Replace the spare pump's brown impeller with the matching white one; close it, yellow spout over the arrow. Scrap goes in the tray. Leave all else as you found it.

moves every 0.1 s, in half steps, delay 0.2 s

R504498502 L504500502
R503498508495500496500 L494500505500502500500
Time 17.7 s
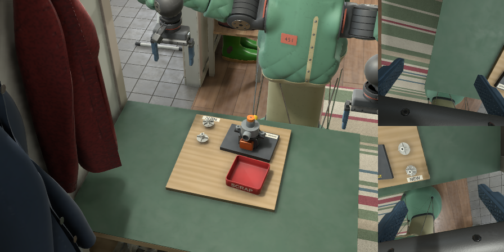C543 R479739580500600500404500526110e425706690 L620753505500600500404500526110e738717551

R502498516487500490500e475566530 L483498508500508500500
R500498536482500486500e467596548 L461498518500516500500
R498500560480498487500e469612564 L438498528500526500500
R499496577479498486500e474622581 L423498534498532501500
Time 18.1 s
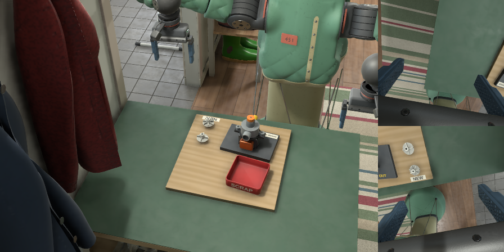C543 R479739584506599492404508526110e422716695 L616752507500600500405500532110e735717549

R499494587475498484500 L417498536498536501500
R501494580475498484500 L414498539500536500500e410484461
R502496564479498486500 L412498537500536500500e404484463
R501496544484498489500 L411498536501536502500e400486466
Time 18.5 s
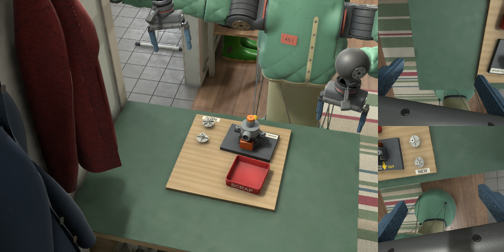C543 R479738601517595475405523522110e418741712 L598752514500600500416501555110e722714543

R502498529490498493500 L413500534501536502500e400490468
R504496515494500495500 L414498536500536500500e397490471
L411498538500538500500e394490473
L411498538500536500500e390492476
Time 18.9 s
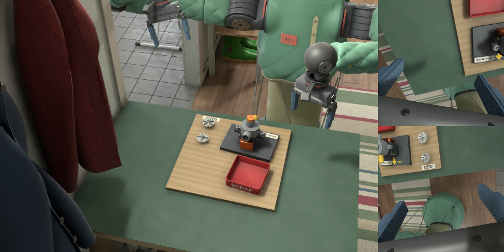C543 R478738608524591466407531518110e418752720 L578752522500600500435500576110e705712537

L414498536500534503500e394494481
L424498533500532503500
L438498528500528500500
L455498520500520500500
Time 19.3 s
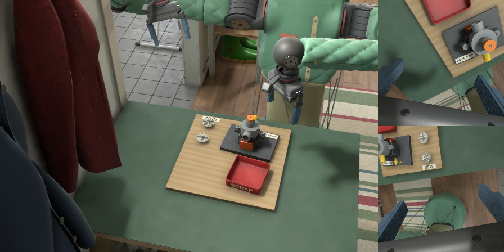C543 R478738608524591466407531519110e418752720 L559751529500600500457500590110e687711534

L471498515500512500500
L486498508498506501500
hold
hold
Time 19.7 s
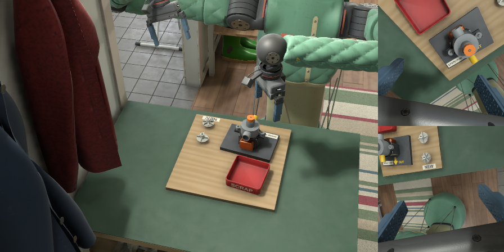C543 R478737608524591466407531519110e418752720 L551751532500600500467500594110e679711533

hold
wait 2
R504498502 L506500501
hold
hold
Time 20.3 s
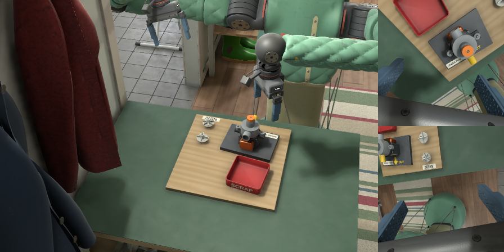C543 R478737608524591466407531519110e418752720 L551751532500600499467501594110e679711533

R504498502
hold
L502500503500502500460
L496506508500508500460
L489514516501516502460
L484522522501524502460e457512493
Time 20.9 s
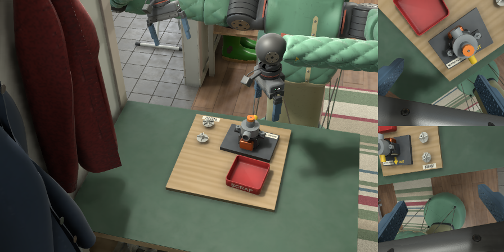C543 R478737608524591466407531519110e418752720 L551751533500600499468501595108e679712532

L481528525500530500464e452512494
L481530527500532500500
L479532529500534500500
L480532526500534500500
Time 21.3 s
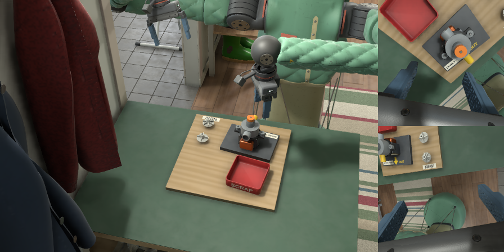C543 R478737608524591466407531519110e418752720 L547757537500600500486500599059e674715531

L483532523500532500500
L487534520500530500500
L491534515500530500500e462520494
L495536509500530500500
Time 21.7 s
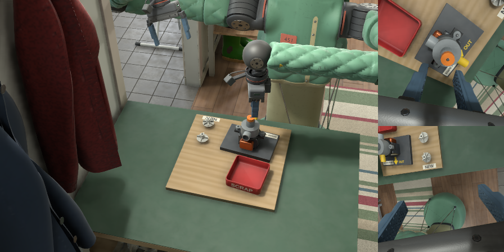C543 R478737608524591466407531519110e418752720 L542764542500600500511500599040e669720529

L499534506500528500500
L502528503500520500500
L503518500500522500500
L503510500501546502500
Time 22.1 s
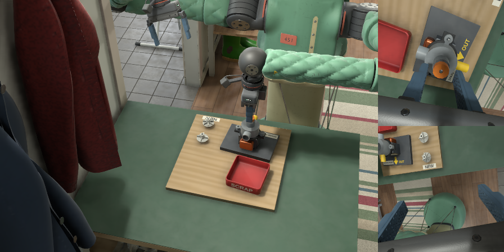C543 R479737608524591466407531519110e418752720 L541771544500600500532500595040e668725528

L503502500501574502500e476520495
L504498502498592501500
L502498503498600501500
L501500502500602500500e471526495
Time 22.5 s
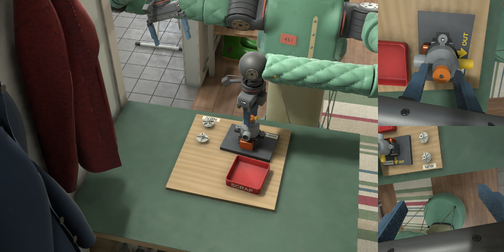C543 R479737608524591466407531519110e418752720 L541773544500600500568500574040e668729527

L503500500500604500500
L503500500500602500500e472522496
L503500500500604500500
L502498503500606500500e470518498
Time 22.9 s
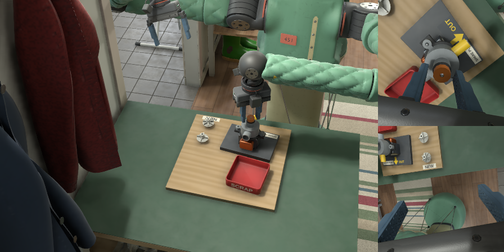C543 R478737608524591466407531519110e418752720 L541773544500600500600500506040e667735526

L502500503500606500500
L501498502498604501500
L503500500500602500500e470522498
L503500500500592500500
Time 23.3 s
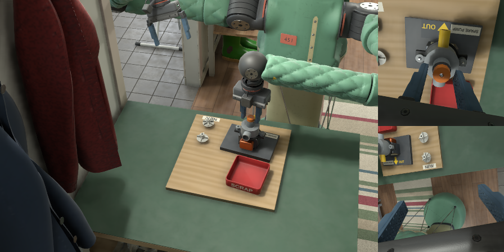C543 R478737608524591466407531519110e418752720 L541773544500600500575500434040e666740525

L502498503500578500500
L502500503500546500500
hold
hold
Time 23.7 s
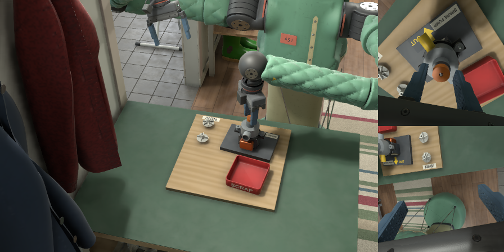C543 R478737608524591466407531519110e418752720 L541773544500600500522500402040e665743525

hold
L506502501
L507506500501500502475
hold
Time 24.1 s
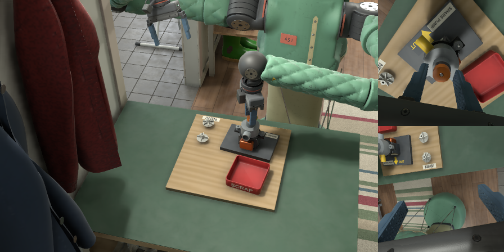C543 R478737608524591466407531519110e418752720 L541773544500600500519500402040e665743525

hold
hold
hold
hold
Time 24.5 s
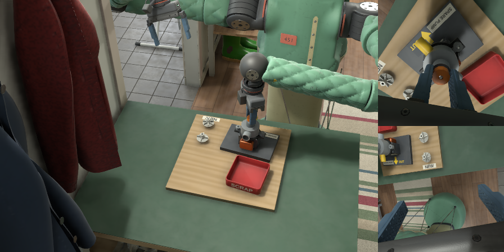C543 R478737608524591466407531519110e418752720 L541774544500600501519501402025e666744524

L503498500500478500500e474488502
L503498500500456500500
L503498500499448498500
L503498500499452498500
L503498500500470500500
